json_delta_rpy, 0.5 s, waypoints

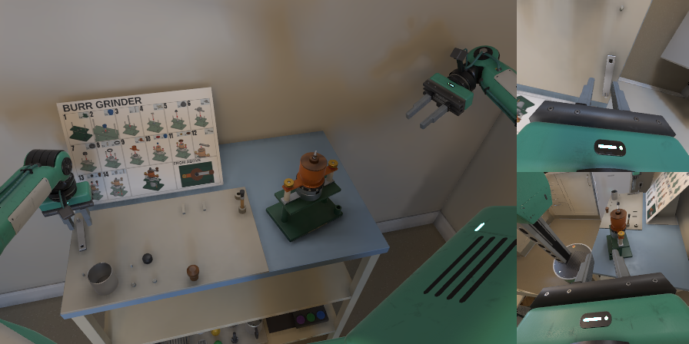R 665 -345 304, -31 82 -48, 93 36 1, 36. L 661 530 70, 0 0 -100, -15 99 0, 32. Base. Camera 26 197 841, 69 -15 -71, -18 -98 3

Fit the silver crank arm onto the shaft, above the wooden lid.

{"right": {"position": {"x": -0.2, "y": -0.1, "z": 0.1}}, "left": {"position": {"x": 1.6, "y": 16.9, "z": -5.6}, "rotation": {"roll": 0.1, "pitch": -0.2, "yaw": 4.1}}, "base": {"forward": -0.1, "left": 0.0, "turn_left": 0.0}}
